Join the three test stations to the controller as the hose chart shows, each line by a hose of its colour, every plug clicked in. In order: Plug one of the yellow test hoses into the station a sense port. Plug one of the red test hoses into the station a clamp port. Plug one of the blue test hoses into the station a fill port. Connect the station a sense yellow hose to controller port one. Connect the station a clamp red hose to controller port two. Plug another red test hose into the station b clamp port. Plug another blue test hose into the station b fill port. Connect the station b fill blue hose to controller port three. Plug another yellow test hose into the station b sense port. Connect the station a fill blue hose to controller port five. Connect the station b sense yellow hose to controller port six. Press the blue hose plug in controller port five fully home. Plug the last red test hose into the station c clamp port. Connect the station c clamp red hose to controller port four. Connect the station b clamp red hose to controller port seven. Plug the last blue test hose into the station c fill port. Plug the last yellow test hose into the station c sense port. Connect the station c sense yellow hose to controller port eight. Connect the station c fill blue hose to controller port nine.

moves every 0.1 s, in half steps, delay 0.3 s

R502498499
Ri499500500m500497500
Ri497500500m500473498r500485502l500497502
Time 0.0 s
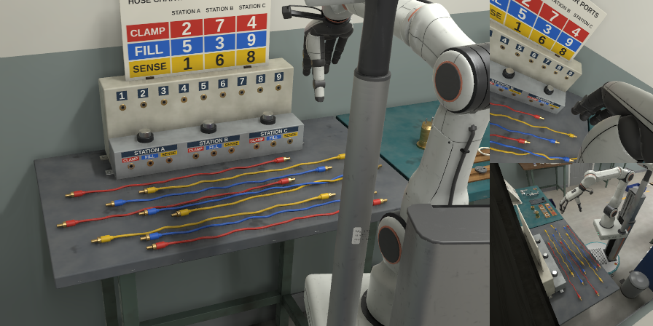C529 R546644610500600500495500600136t521485675i530648677m506649678r482650673l460647646e592590483

Ri494500500m501438479r501441491l502469509
Ri493500499m502424446r502417458l509424494
Rm503447440r503431425l510415454
Rm502478458r502470436l506447436
Rm501496485l501487452
Rm500499491r501500492l500501482
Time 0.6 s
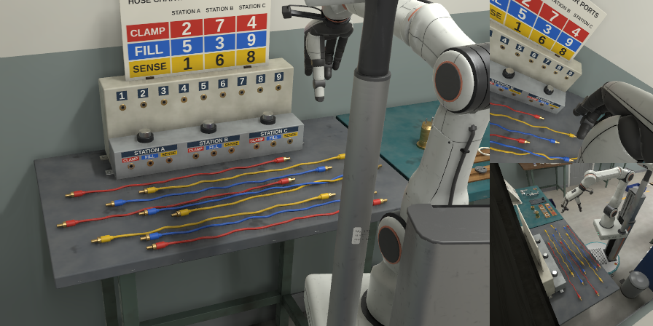C529 R546644610500600500495500600109t521484675i524647677m507583653r483587660l464607655e592590483

Ri500501500r501500497l501502492
R493508498500498503500t500506501i500496500m500500495
R478522493500496503500t500511501i500490500
R460540487500494506500t500513501i500488500
R443554483499492508500t500513500i500489500
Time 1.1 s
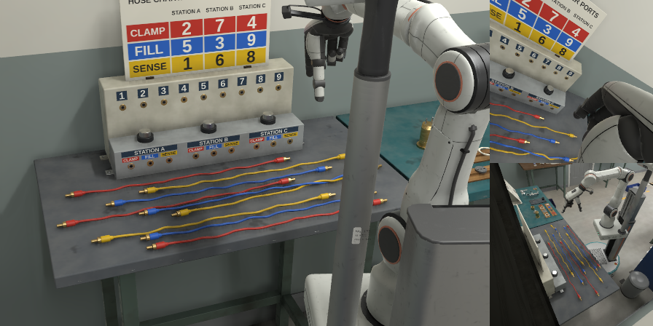C529 R546644610500600500495500600097t521484675i522643678m509562607r486557595l469555588e592590483

R432564480499492511500t500512500i500488500
R431566478501490513500t500512500i500488500
R431566478501490513500t500513500i500489500
R432564480498490513500t500512500i500488494
R430564481498490513500t500510499i500488488
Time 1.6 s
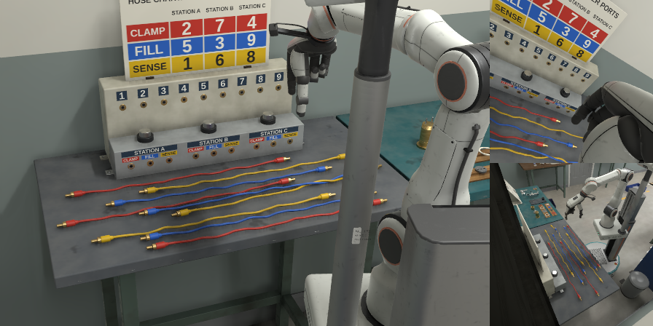C529 R534655607495600499489501599069t522503677i522626678m509562605r486557594l470556585e593590484

R430566481499490514500t500509493i501488480
R433564481499490514500t500510486i501490485
R432566480498490513500t501507486i502490492
R430566481498492513500t500503491i501490498
R430566481498492513500t501506491i501494500
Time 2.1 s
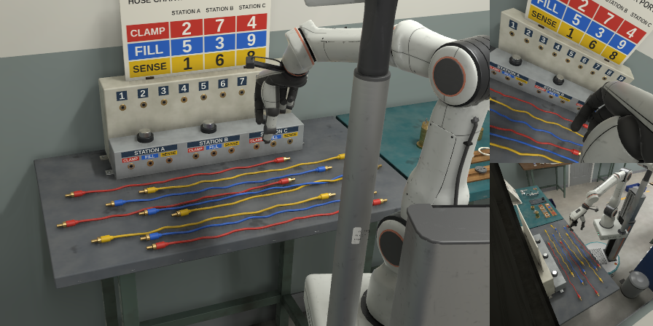C529 R514673601486599497480500598040t522522675i522604665m509562605r486557594l470556585e592589489

R430566481498490513500t502511494i501496500
R430566481499490514500t502510496i500498500
R432566480499490514500t501508498
R432564480496490514500t500501499
R440556483496492511500t500501498i501495498m500500499r500501499l500500498
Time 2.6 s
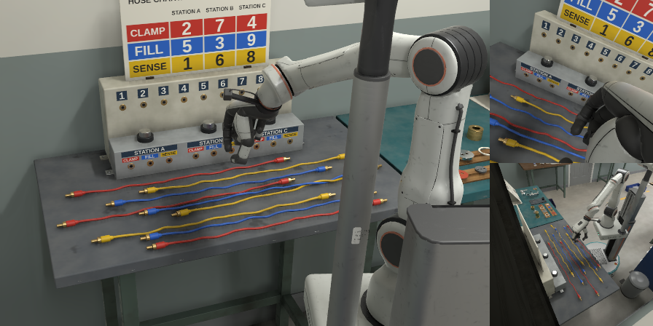C529 R494691596477597492471501596021t523534656i525592657m509562605r486557594l470556585e585588499

R455544489498494510500t500499500i500499499m500500501r499500500l500500499
R474524491t500501500i500498499m500500501
R492508497t500502501i499502501m500500501l500500501
hold
Ri500501500
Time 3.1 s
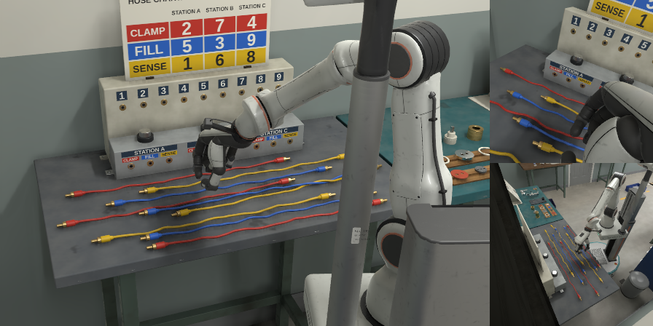C529 R477707591470594487462501593013t524541654i525589656m509562605r486557593l470556584e574590510

Rl501500500
hold
R502498499
hold
R503496497
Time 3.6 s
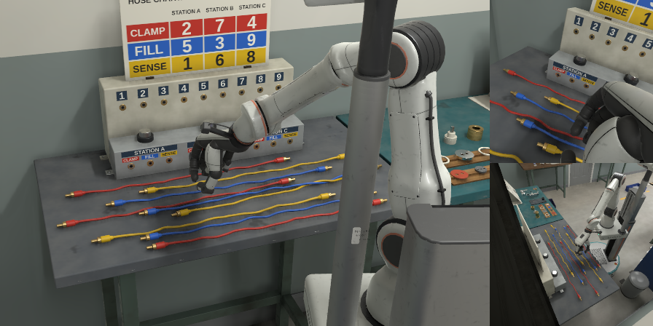C529 R476708591468594487462500593012t524543655i525591656m509562606r485557594l470556585e573590511

hold
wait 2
B501501500
B507507500
B517516500
B527526500
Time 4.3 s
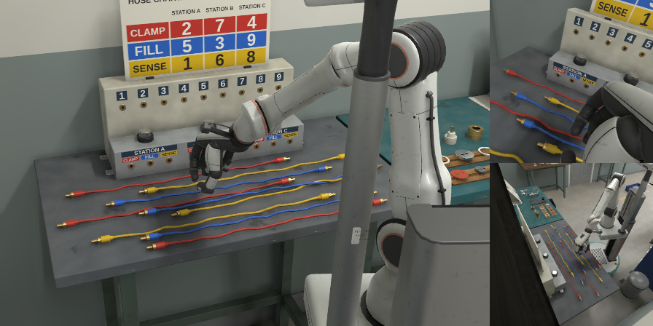C529 R476708591468594487462500593012t524543655i525591656m509562606r485557594l470556585e573590510

B536534500
B540539500
B541540500
B538537500
B531530500
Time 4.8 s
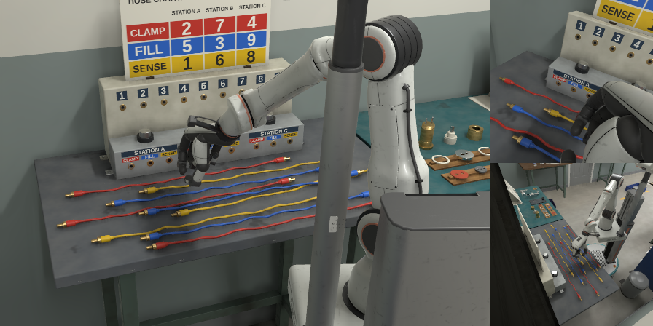C529 R465708601468594488463500593012t524543655i525591656m509562606r485557594l470556585e562590520

B522521500
B511511500
hold
hold
hold
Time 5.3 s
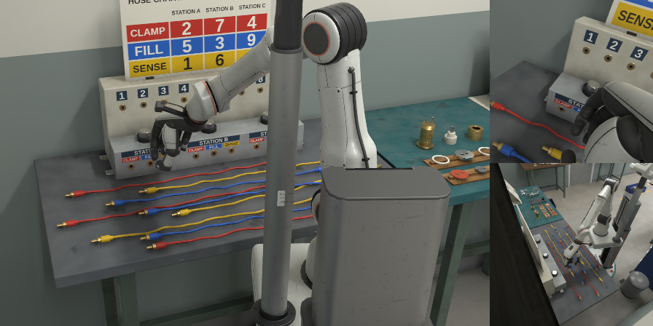C529 R446708618469594487462500593012t524543655i525591656m509562606r485557594l470556585e544590538

hold
hold
hold
hold
R502504499e500506500
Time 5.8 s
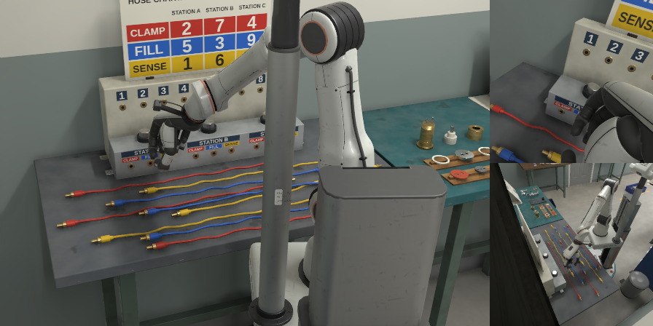C529 R446708619468594487462500593012t524543655i525591656m509562606r485557594l470556585e543590538

R502520499e500522500
R503536500e498538501
R503546500e498544501
R502548499e497544503
R502546499e498542501
R503534500e503540497
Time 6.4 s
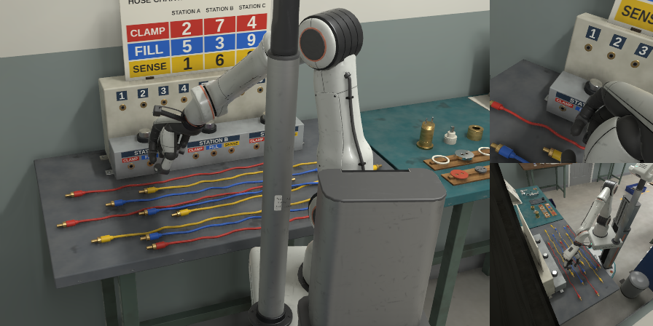C529 R446713619468594487462500593012t524543655i525591656m509562606r485557594l470556585e543595539

R504516499e505526496
Re503510497
hold
hold
R494512505
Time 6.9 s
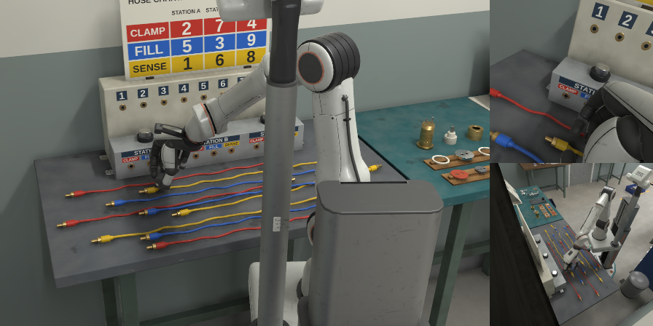C529 R446723619468594487462500593012t524543655i525591656m509562606r485557594l470556585e543605538

R488526511500498500500t500503499i500497499m500500498r500501499l500500499
R488538511t500502500i500498500m500501500r501500500l501500500
R491536508501498502500t500503499i500497499m500500499r500500499
R497530503t501506498i501494498m500500496r500500496l501501497
R500524500t500500499i500499500m500500501r500501500l500500501
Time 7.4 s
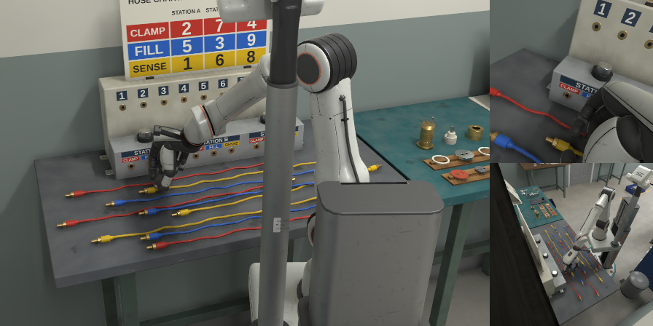C529 R444726620469594487462500592011t524543655i525590656m509562605r485557594l470556584e541606541

R503518500t500502499i500497499m500500499r500501498l500500499
R503512500t499497502i499503502m500500503r500500502l500499502
R504514499t499497503i499504503
Rt499496503i499505502
Rt499496503i499506502r500500501
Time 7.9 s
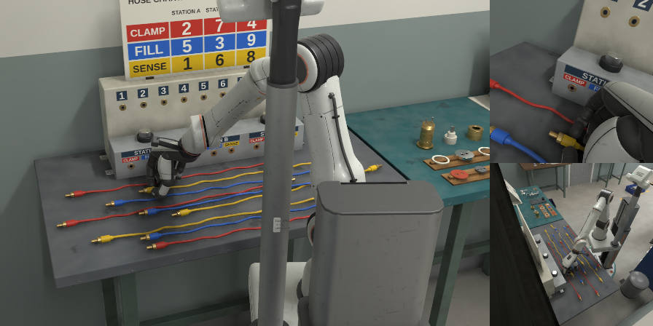C529 R443733621469594487461499592005t525547652i525585655m509562603r486558592l470556584e536608545

Rt498496504i499506503
Rt497495504i498506503
Ri498507503
R500510494t496494504i498507503
R500508494t497500503i499501503
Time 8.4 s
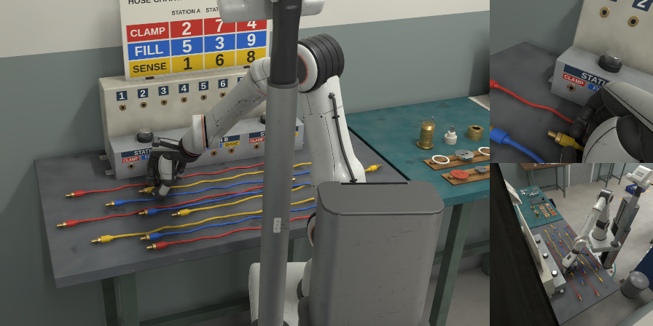C529 R443733621469594487461499592006t526547653i526586655m509562605r486557594l470555585e536608545

Rt498503501i500497501
R500508494t498504501i500496501
Ri500495500
Ri501495500
Rt498503500i500495500
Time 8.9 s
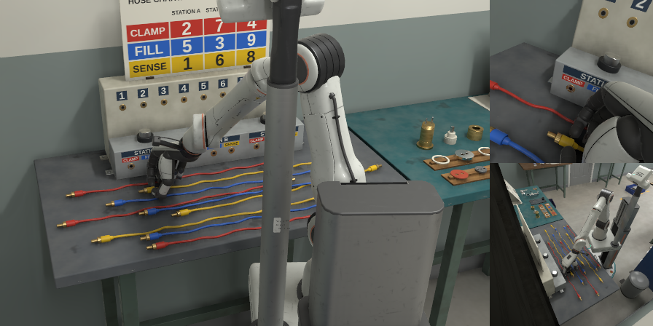C529 R443732621468594487461499592005t526547654i525586656m509562605r486557594l470555585e536608545

Rt498498500i500498500
Rt499505497i501494497m500500499r500500498l500501499
Rt500512495i503488494m500500496r500500496l501500496
Rt500518492i503484491m500500495r500500496l501501496
R500506494i503484492m500500495r500500496l501501496
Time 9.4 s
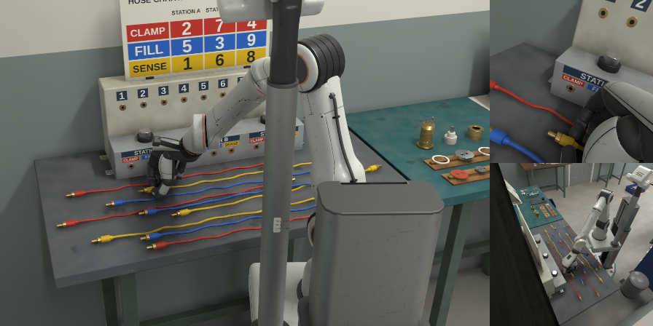C529 R443732621468594487461499592002t526549654i526583656m509561605r486557594l470555585e537608545

Rm500500495r500500496l501501496
Rm500500496r500501496
Rm500500496r500501496l500501497
Rt500515494m500500496r500501496l500501497
Ri502484492m500500496r499501496l500501497
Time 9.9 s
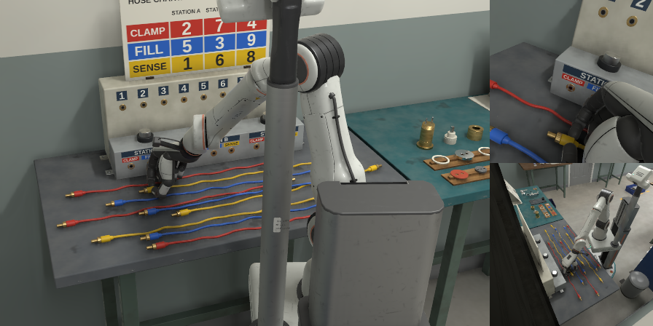C529 R443733621468594488461499592000t526551653i527581655m509562597r486557587l470557578e536608545

R499500496m500501496r499501497l500501497
R497494497
R497482497t500516493m500502498r500502498l500501498
R499470496
R500464497499502498500t502515493i502485492m500501499
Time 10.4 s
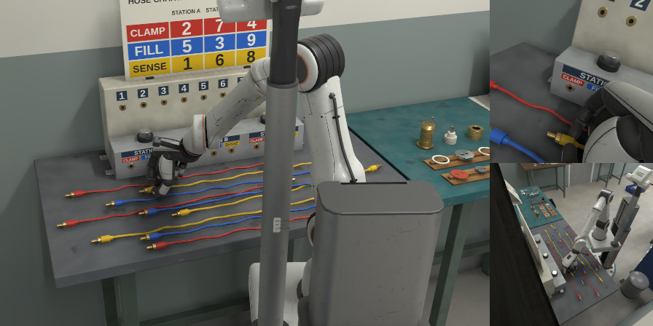C529 R443733621468594487462499592000t526552653i527581656m509562591r486558581l469558574e537608545

R503466497497508500500t501510496i501489495m500501498r499502498l500501499
R505470496497510500500t501508497i500491496
R506474495496514498500t501510496i501489495m500500499
R509478495495520497500t501512494i502487493m500500501
R509482495492524497500t502514493i503485492l501499501
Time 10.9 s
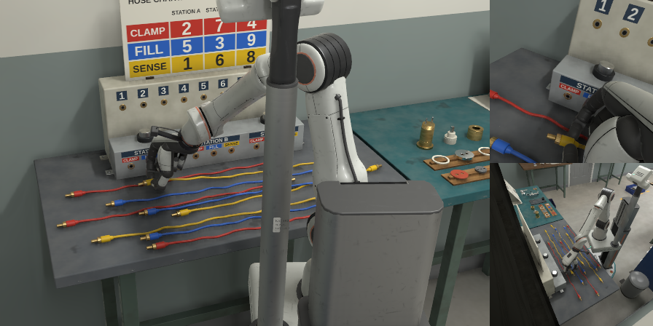C529 R443726621468594487465501594000t524551654i526581656m509564588r486561579l469560572e539606542

R510480496492528497500t502516492i503484491r500500501
R512478495490532498500t502517492i503483491
R512476492490534498500
R513476491490534498500
R513478491489534499500
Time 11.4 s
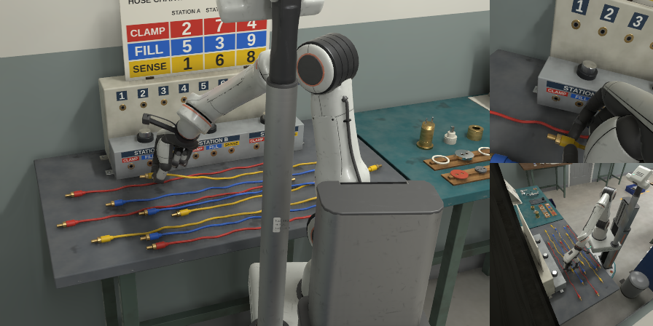C529 R445720620467594488486507599000t524551654i526581656m509565589r485561579l469559572e542605538

R515480492489534499500
R517486493489534499500
R522492492489534502500
R526496493489534502500
R526500493489534502500
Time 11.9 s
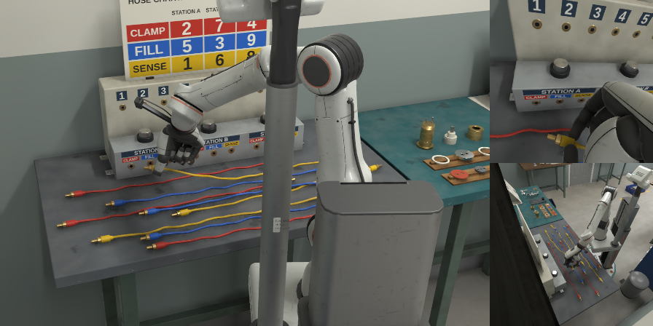C529 R448714619463593491518516597000t524551654i526581656m509565589r486561580l469559572e544605535

R526500493489534502500
R527502492490534504500
R529500493491534505500
R526504493491534505500
R520508498490534506500
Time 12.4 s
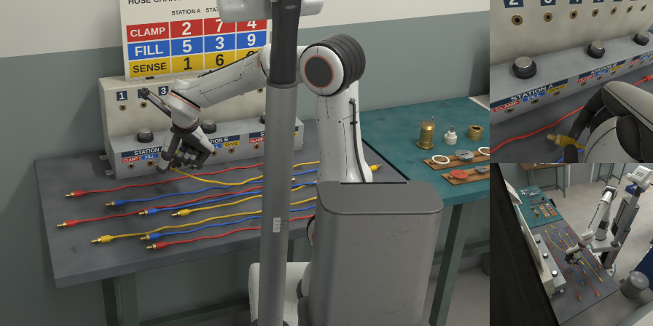C529 R455713617458591495547526584000t524551654i526581656m509565589r486561580l469559572e545604534

R514514504490534506500
R508518509491534505500
R504522510492534507500
R504522510494532508500
R505522512494532508500
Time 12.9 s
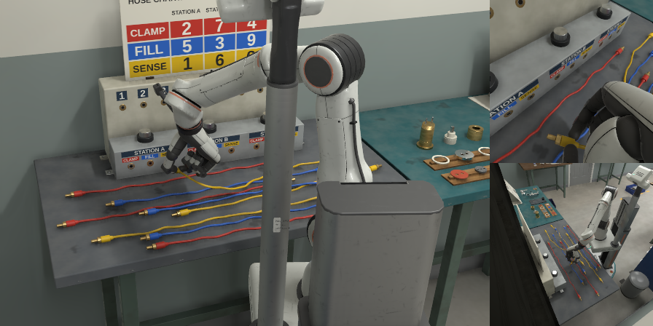C529 R459716618452588503570536562000t524551654i526581656m509565589r486561580l469559572e544604534

R505520512494532508500
R502520514495530507500
R497516524498522507500
R491514532498512504500
R491508532
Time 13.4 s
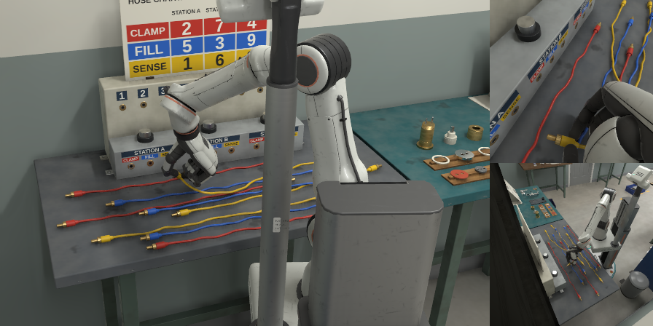C529 R460722622448585513582544536000t524551654i526581656m509565589r486561580l469559572e539606539

R493504525t502515493i503485492r500500499
R496500514t502513494i503487493
Rt501509496i502491495m500500499r500501498l500501499
Rt501507497i501492496r500501499
Rl501500500
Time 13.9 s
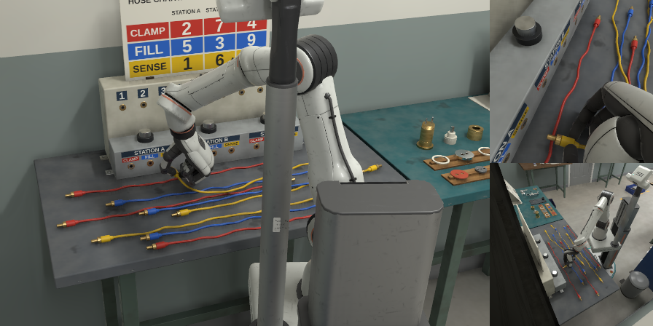C529 R457725629448584516584547529000t524551654i526581656m509565589r486561579l469559572e533608545

R501498502500502500500
R498496510497508500500
R493494522493512498500
R492494531492514497500
R491496532492514497500t502510496i502491495m500499501
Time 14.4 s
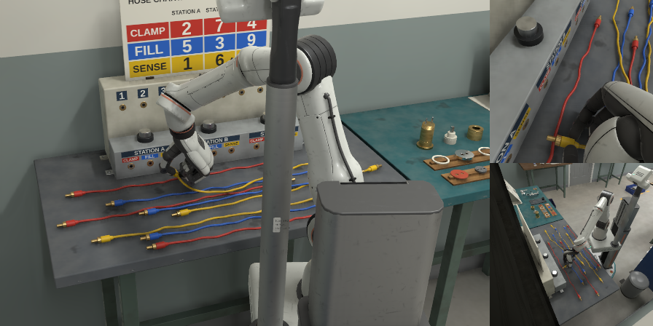C529 R457725630448584517584547527001t523550654i526581656m509565588r486562579l469560572e533609545

R493498525t502511495i502489494
R498498515497502500500t502513494i503487493
R499498511t502512495i502488494
R498498510501500502500t501508497i501493496m500501499
R498498507
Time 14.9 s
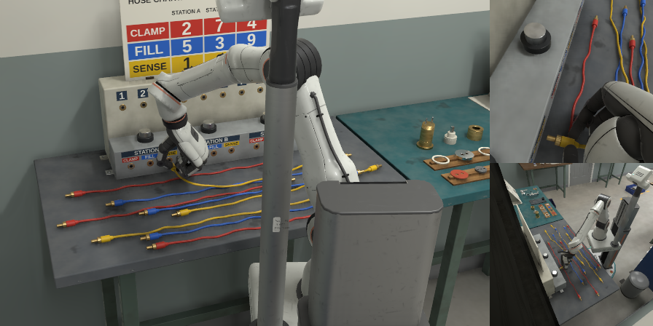C529 R455724637452586516587546516000t523551654i526581656m509564589r486562579l469560572e527613552

R498496507
Rm500500501
hold
hold
R501498504507490502500
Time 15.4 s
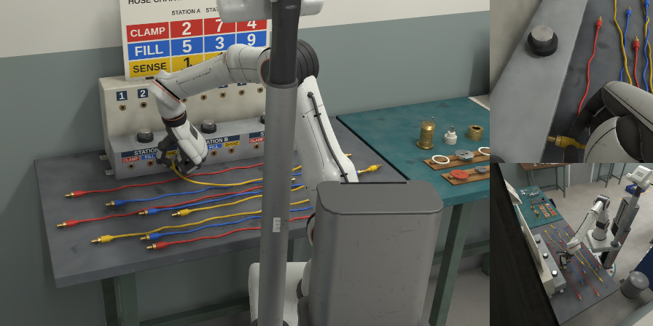C529 R454724640452586516587546516001t523551654i526581656m509565588r486562579l469560572e525614554

R496498511511480504500
R493496517511480504500
R490494522507486502500t502509496i502489495
R489496521504492502500t503511495i503487494
R489494521t504513494i503485493
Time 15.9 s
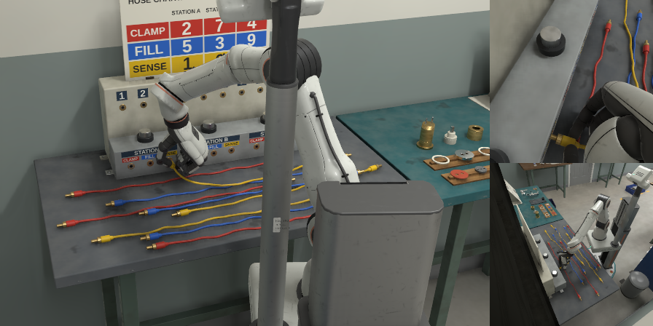C529 R453724641449584516585547526001t523551654i526582656m509564589r486562579l469560572e527613553

R491494514t504514494i503484492
R491494511t504516492i503482490
Rt504517492i503481490
hold
Rt505516492
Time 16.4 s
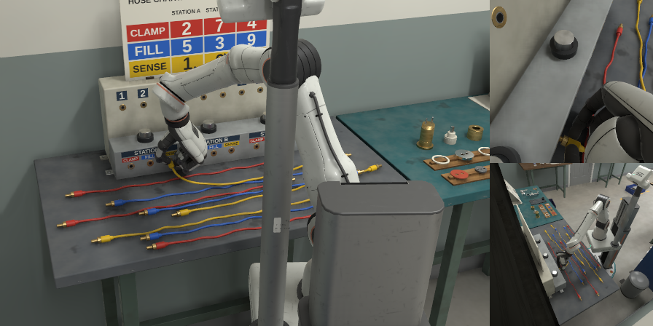C529 R452724644448584516583547530000t522552654i526582656m509564589r486562579l469560572e526613554

hold
R498498501500498500500
R505500496500500500500t505515493i503482491
R506502495t502507497i501492496
Rt499500500i500501500
Rt499499500i500502500
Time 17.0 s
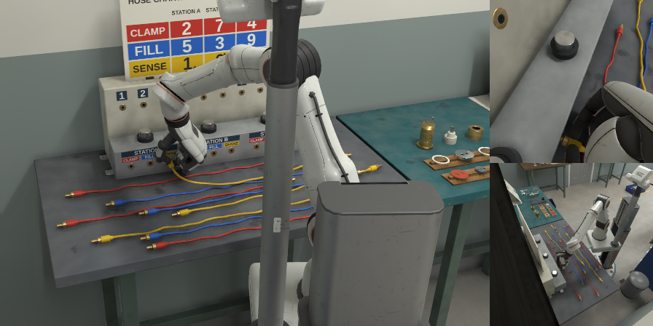C529 R452724644447584516583547531000t522552654i526582657m509564589r486562579l469560572e526613554

Rt500498500i500503500
Rt500498500i500503500
Rt500496500i500504500
Ri499503500
Rm500499505r500498503l501498503
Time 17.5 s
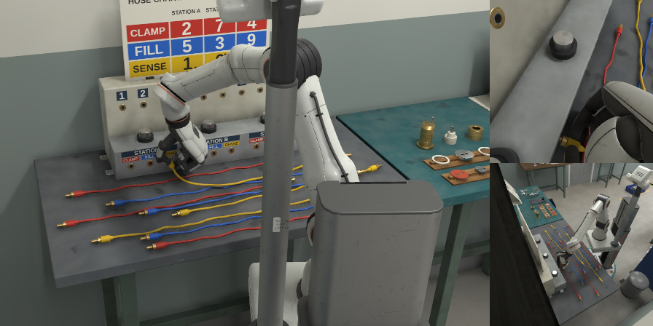C529 R452724644447584516583547530002t522551654i526584657m509564589r486562579l469560572e527613554

Rt502498500m500498510r500498505l500498505
Rm500497511r500497510l501497508
R505498490m500499509l500499505
R507502481t501500501m500499505r500500505
R509504476503500500500m500500503r500500503l500500502
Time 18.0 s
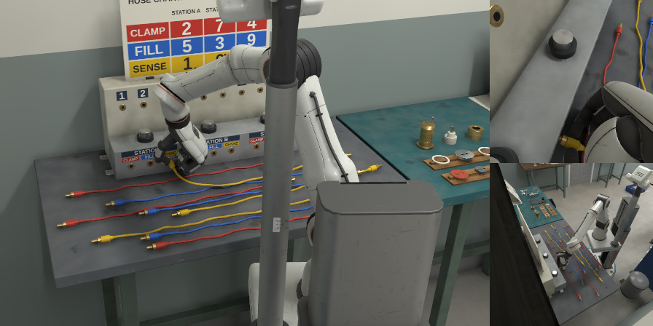C529 R452724644448584516583546530007t522547654i525588657m509563594r486560582l469558574e527613554

R509502476m499501503r500499504l501500502
R508500482501500502500l501500502
R505500490l501500502
Rm500500501r500500501l500500502
Rt500501500i500498500l501499503
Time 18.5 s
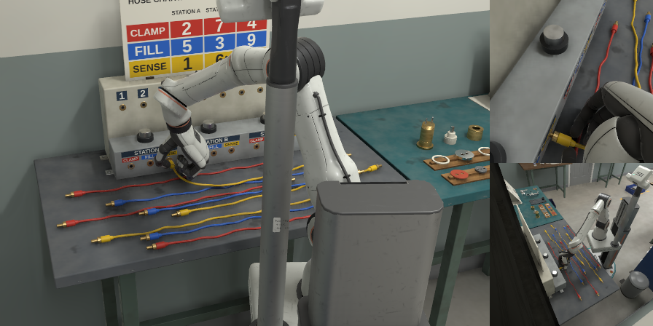C529 R454725640447583517583546531007t524546655i525588657m509561604r486558591l469557581e529612551

Rt501505500i501495500
Ri501494500
Rt500504500i501494500
Rt499502500i500494500
Rt499502500i500494500
